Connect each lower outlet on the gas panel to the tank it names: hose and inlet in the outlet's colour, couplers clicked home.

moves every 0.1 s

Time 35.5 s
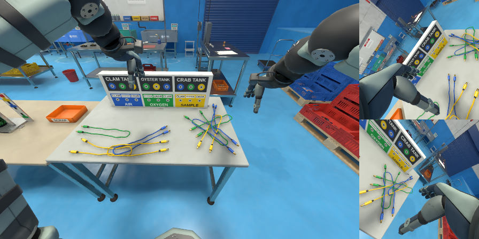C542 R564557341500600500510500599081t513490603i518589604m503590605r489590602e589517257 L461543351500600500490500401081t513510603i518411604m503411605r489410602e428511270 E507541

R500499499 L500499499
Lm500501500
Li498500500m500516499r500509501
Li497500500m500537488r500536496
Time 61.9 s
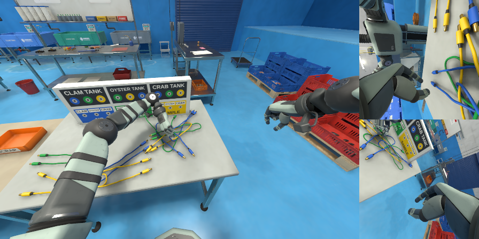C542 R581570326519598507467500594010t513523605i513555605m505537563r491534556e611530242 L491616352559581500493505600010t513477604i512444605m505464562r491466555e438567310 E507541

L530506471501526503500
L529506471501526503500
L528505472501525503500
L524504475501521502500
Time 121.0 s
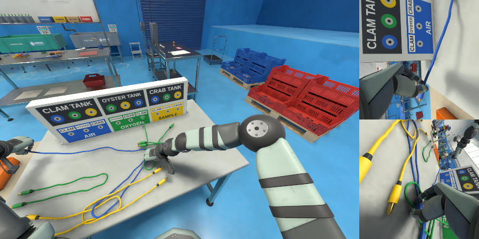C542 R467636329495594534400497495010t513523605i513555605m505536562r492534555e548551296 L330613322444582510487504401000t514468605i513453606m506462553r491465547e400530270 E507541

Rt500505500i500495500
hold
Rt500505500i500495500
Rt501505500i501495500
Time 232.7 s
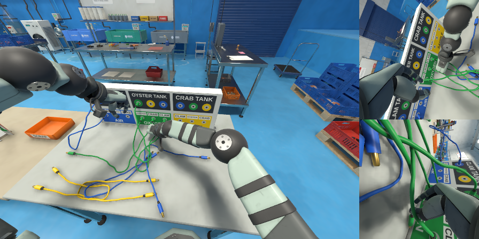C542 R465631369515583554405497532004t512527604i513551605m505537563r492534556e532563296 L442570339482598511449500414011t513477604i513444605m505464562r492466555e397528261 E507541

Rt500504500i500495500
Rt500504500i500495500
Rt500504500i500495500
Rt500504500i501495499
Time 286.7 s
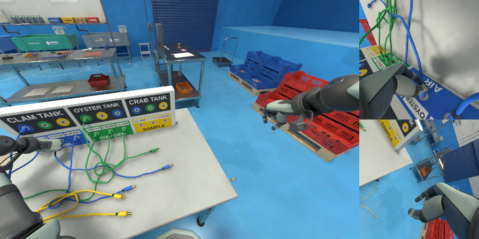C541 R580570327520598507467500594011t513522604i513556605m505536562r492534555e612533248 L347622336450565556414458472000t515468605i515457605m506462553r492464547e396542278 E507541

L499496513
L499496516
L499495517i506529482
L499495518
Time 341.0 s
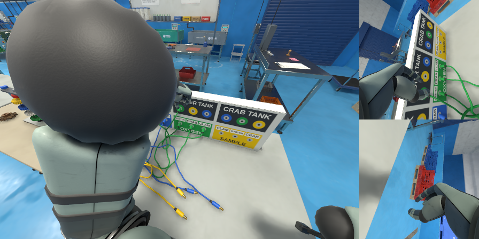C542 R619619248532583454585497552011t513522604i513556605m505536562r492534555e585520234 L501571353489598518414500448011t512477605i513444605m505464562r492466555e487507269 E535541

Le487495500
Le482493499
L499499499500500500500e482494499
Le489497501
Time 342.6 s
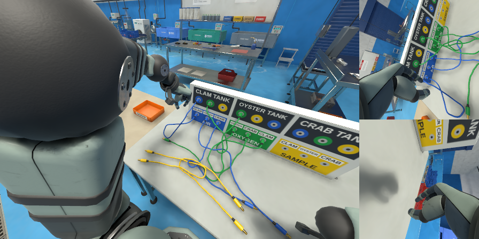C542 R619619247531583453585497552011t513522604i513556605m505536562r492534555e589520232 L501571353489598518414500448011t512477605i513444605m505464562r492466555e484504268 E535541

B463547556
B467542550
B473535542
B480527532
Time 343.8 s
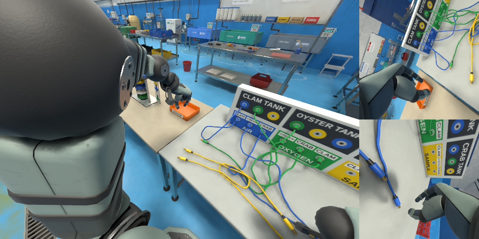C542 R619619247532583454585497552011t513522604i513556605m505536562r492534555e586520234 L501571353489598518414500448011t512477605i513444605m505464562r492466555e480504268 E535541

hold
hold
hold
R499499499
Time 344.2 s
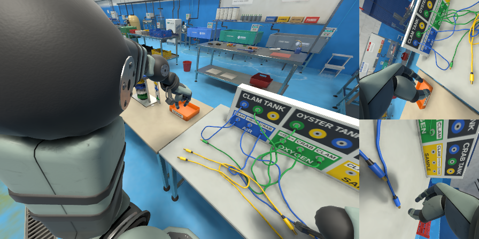C542 R619619247532583453585497552011t513522604i513556605m505536562r492534555e585520234 L501571353489598518414500448011t512477605i513444605m505464562r492466555e480504268 E535541

hold
R499500500
R500500501
R501501502
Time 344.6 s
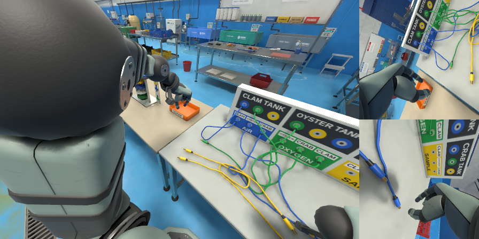C542 R619619248532583454585497552011t513522604i513556605m505536562r492534555e586520234 L501571353489598518414500448011t512477605i513444605m505464562r492466555e480504268 E535541

R500504502
R500507502
R500509502
R500510501
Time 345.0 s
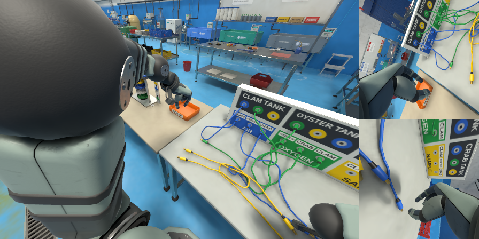C542 R620623249532583453585497552011t513522604i513556605m505536562r492534555e586523237 L501571353489598518414500448011t512477605i513444605m505464562r492466555e480504268 E535541

R500509500
R500507500
R499504499
R499502499
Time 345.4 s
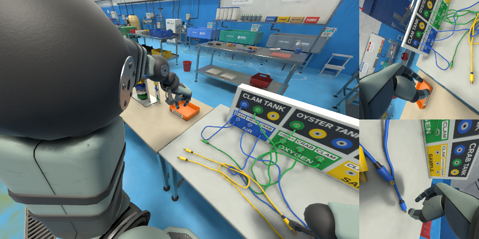C542 R620626249531583453585497552011t513522604i513556605m505536562r492534555e587525240 L501571353489598518414500448011t512477605i513444605m505464562r492466555e480504268 E535541

hold
hold
R500502500
R499506501
R499512502
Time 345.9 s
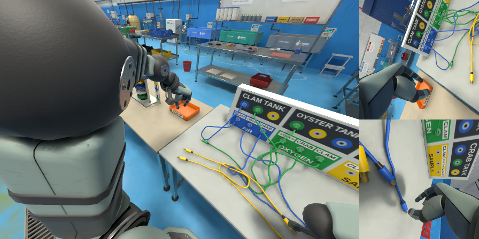C542 R620627249531583453585497552011t513522604i513556605m505536562r492534555e587526241 L501571353489598518414500448011t512477605i513444605m505464562r492466555e480504268 E535541

R499516502499500499500
R500516501
R499513500
R499508499
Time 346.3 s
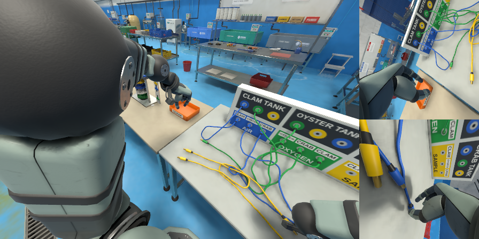C542 R620633250532582453585497552011t513522604i513556605m505536562r492534555e587532247 L501571353489598518414500448011t512477605i513444605m505464562r492466555e480504268 E535541

R499504499
hold
hold
hold
R500500499
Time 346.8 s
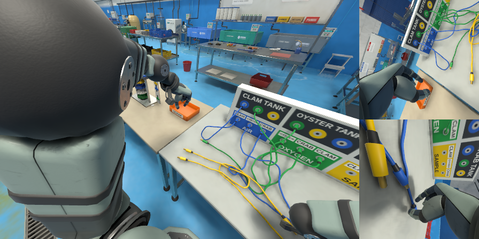C542 R620635250532582453585496552011t513522604i513556605m505536562r492534555e587534248 L501571353489598518414500448011t512477605i513444605m505464562r492466555e480504268 E535541

R500501499
R500502499
R499503499
R499503499
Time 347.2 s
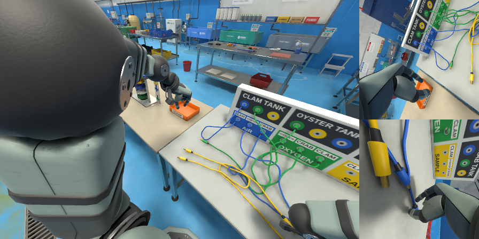C542 R620636250532582453585497552011t513522604i513556605m505536562r492534555e588535249 L501571353489598518414500448011t512477605i513444605m505464562r492466555e480504268 E535541

R500503499
R500503500
R499499499
hold
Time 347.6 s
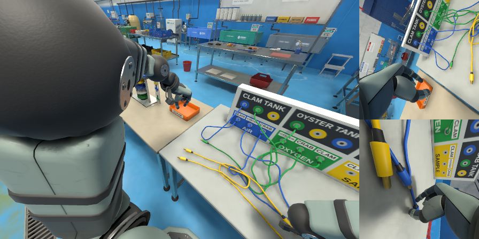C542 R620636250532582453585497552011t512522604i513556605m505536562r492534555e588535249 L501571353489598518414500448011t512477605i513444605m505464562r492466555e480504268 E535541

R500499499
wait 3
Rt500501500i500499500
Rt500504500i500496500
hold
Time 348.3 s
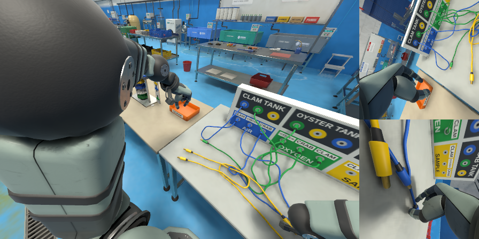C542 R620636250532582453585496552010t513524604i513555605m505536562r492534555e588535249 L501571353489598518414500448011t512477605i513444605m505464562r492466555e480504268 E535541

Rt500504500i500495500
Rt500503500i500495500
Rt500503500i501495500
Rt500503500i501495500
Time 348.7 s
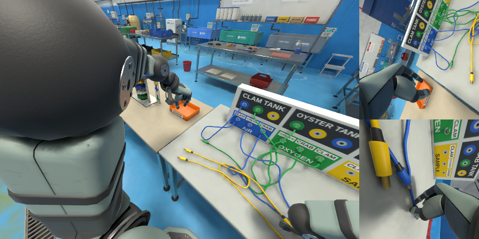C542 R620636250532582453585496552002t513528604i513549605m505536562r492534555e588535249 L501571353489598518414500448011t512477605i513444605m505464562r492466555e480504268 E535541

Rt500503500i501495500
Rt500504500i500497500
Rt500504499i500494498
Rt501513496i502486495m500500498r500500498
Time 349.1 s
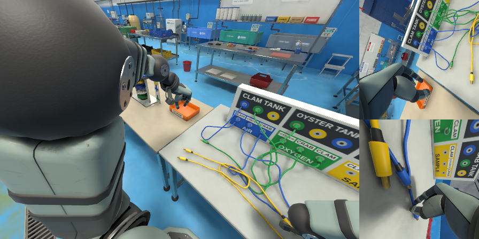C542 R620636250532582453585496552000t513529605i513547606m505536562r492534555e588535249 L501571353489598518414500448011t512477605i513444605m505464562r492466555e480504268 E535541

Rt502520492i504478490m500500497
Rt502522491i504477489r500500497
Rm500500497
Ri504478489r500500498
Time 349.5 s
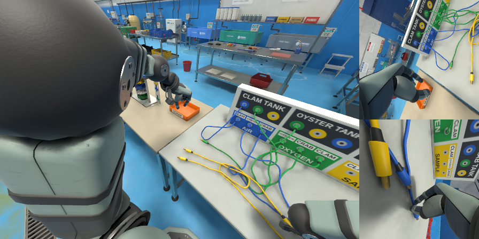C542 R620636250532582453585496552000t513531604i514546606m505536559r492534552e588535249 L501571353489598518414500448011t512477605i513444605m505464562r492466555e480504268 E535541

Rm500500497r500500498
Rr500500498
hold
R500497499t503522490i505476488m500500498r500500498
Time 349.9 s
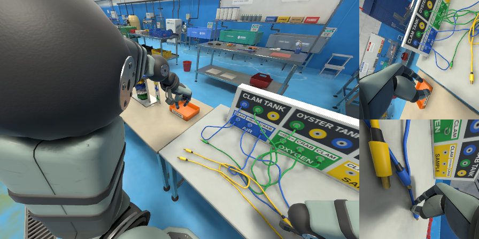C542 R620636250532582453585496552000t513531604i514546606m505537556r492534550e588535249 L501571353489598518414500448011t512477605i513444605m505464562r492466555e480504268 E535541

R500494499500499500500
R499487499500496499500
R499480499499493499500m500501498r500501498
R499473500498489498500
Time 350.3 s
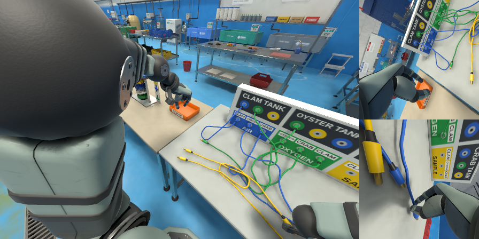C542 R620631250535581454582496557000t513531604i514546606m505537554r492534548e587530246 L501571353489598518414500448011t512477605i513444605m505464562r492466555e480504268 E535541

R499468501497485497500
R501466505497480496500
R503465509497477496500m500500499r500501499
R506467514497476496500e510481452
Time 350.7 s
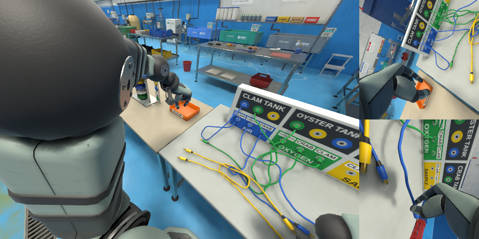C542 R621617253551577463564495577000t513531604i514546606m505538553r492535547e585519233 L501571353489598518414500448011t512477605i513444605m505464562r492466555e480504268 E535541

R508470519497475495500e516489448
R510475523498476495500
R512478527498475495500
R513482528498476495500
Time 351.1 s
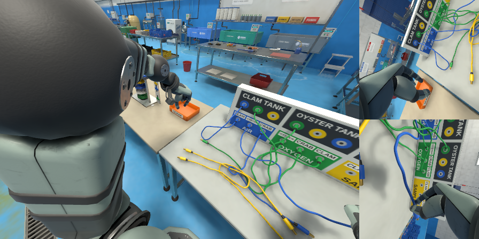C542 R625606264567572481532495595000t513531604i514546606m505538553r492536546e593517211 L501571353489598518414500448011t512477605i513444605m505464562r492466555e480504268 E535541

R513485529499476494500
R514488531500475494500
R515490532501475494500
R516491533501474493500
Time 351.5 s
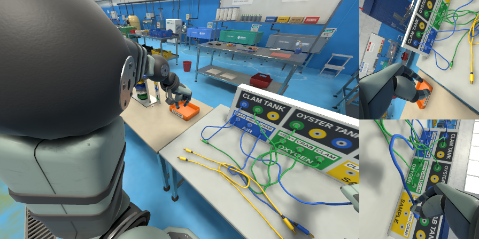C542 R632600278574566506498493600000t513531604i514546606m505538553r492536546e605529193 L501571353489598518414500448011t512477605i513444605m505464562r492466555e480504268 E535541

R516493534501473493500
R516494535502473493500
R517494536503473493500
R517494536504474494500
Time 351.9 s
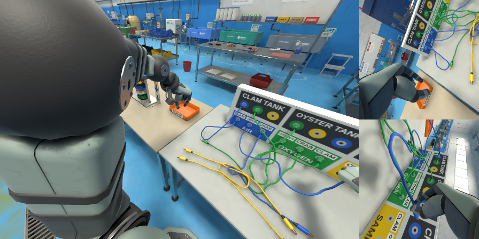C542 R639598294572559536460493591000t513531604i514546606m505538553r492536546e612540190 L501571353489598518414500448011t512477605i513444605m505464562r492466555e480504268 E535541

R516495534504474495500
R513497531504476495500
R511500526503480495500
R508502519503486497500
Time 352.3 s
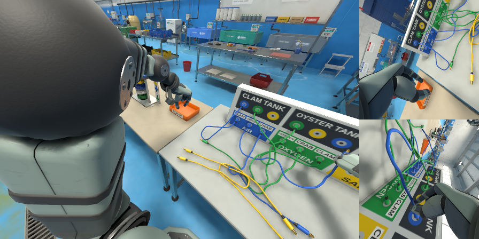C542 R646597308560552561432493573000t513531604i514546606m505538553r492536546e615545199 L501571353489598518414500448011t512477605i513444605m505464562r492466555e480504268 E535541

R505502513502490499500
R501502507501495499500
R499502503501498499500
R498501500
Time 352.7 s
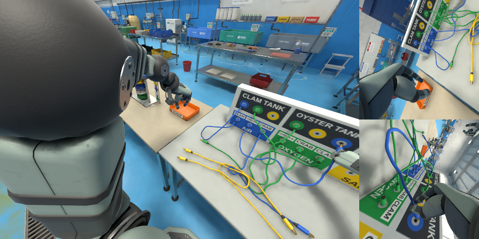C542 R647598312555549568425493566000t513531604i514546606m505538553r492536546e616548204 L501571353489598518414500448011t512477605i513444605m505464562r492466555e480504268 E535541

hold
hold
R499499500
hold
R500499501
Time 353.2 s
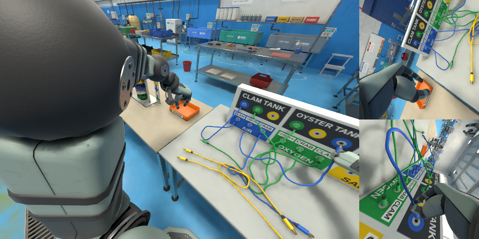C542 R648598312555549568425492566000t513531604i514546606m505538553r492536546e616548204 L501571353489598518414500448011t512477605i513444605m505464562r492466555e480504268 E535541

R501500503
R503500504
R504500505
R503499505
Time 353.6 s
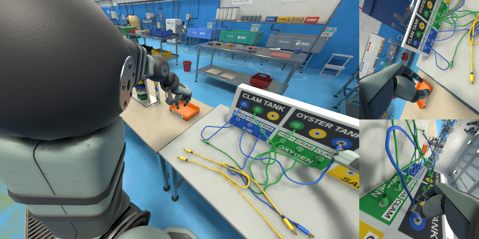C542 R650599314555549568425492566000t513531604i514546606m505538553r492536546e616549206 L501571353489598518414500448011t512477605i513444605m505464562r492466555e480504268 E535541

R503498504500500500500
R502497503498500502500
R501495502497501503500
R500492502495501504500
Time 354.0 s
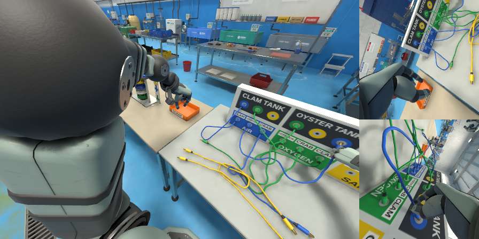C542 R650598315553553566426492567000t513531604i514546606m505538553r492536546e616549209 L501571353489598518414500448011t512477605i513444605m505464562r492466555e480504268 E535541

R500490501494501505500
R500488502494502506500
R500488502494502506500
R500487503493502506500
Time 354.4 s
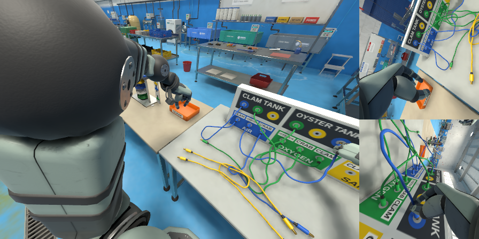C541 R650595315549564559428492569000t513530604i514545606m505538553r492536546e614545211 L501571353489598518414500448011t512477605i513444605m505464562r492466555e480504268 E535541

R501488503493502506500
R501490502495502505500
R502493502497502503500
hold
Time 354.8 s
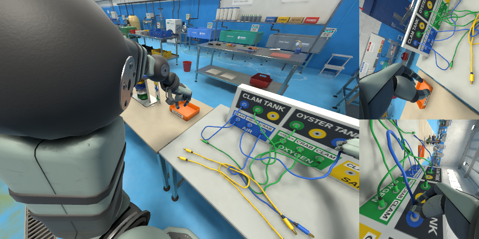C542 R650592315545572553430492571000t513531604i514545606m505538553r492536546e613543214 L501571353489598518414500448011t512477605i513444605m505464562r492466555e480504268 E535541

R501498501499500500500
R500498500500500500500
hold
hold
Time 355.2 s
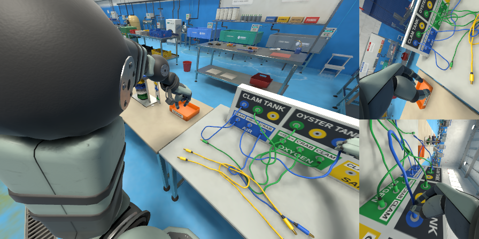C542 R650592315545572553430492571000t513531604i514545606m505538553r492536546e613542215 L501571353489598518414500448011t512477605i513444605m505464562r492466555e480504268 E535541

R502499500t503527488i506473485r500500501
R503499501t505535480i508465476
R504498502501500499500t505536479i508464475
R505497503
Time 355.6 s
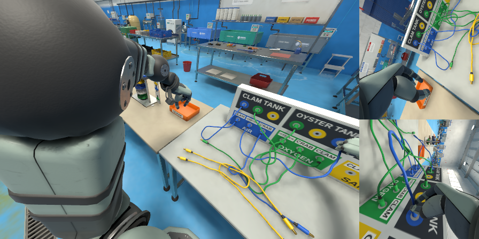C541 R651592315545572553429492570000t513531604i514545606m505538553r492536547e613543215 L501570353489598518414500448011t512477605i513444605m505464562r492466555e480504268 E535541

R506498504
R508500506
R510500507i508463474
R512500508
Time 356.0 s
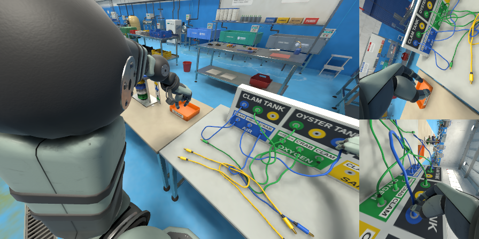C541 R653592317544572553429492570000t513531604i514546606m505538553r492536547e614544218 L502570353489598518414500448011t512477605i513444605m505464562r492466555e481504269 E535541

R512502508
R513501508
hold
hold
hold
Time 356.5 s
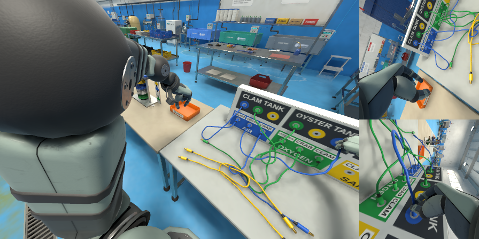C541 R654592318544572553429492570000t514531604i515546606m505538553r492536547e614546221 L502570354490598518414501448011t512477605i513444605m505464562r492466555e482504270 E535541

E493500
E472500
E441500
R513502508 E406500
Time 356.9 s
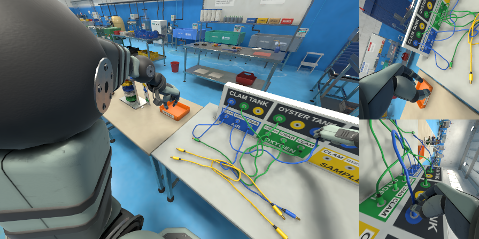C541 R640592339536572559420492559000t514531604i515546606m505538553r492536547e614546237 L484570353487598517423501437011t512477605i513444605m505464562r492466555e476504267 E527541

E378500
R511502510 E361500
E357500
E365500
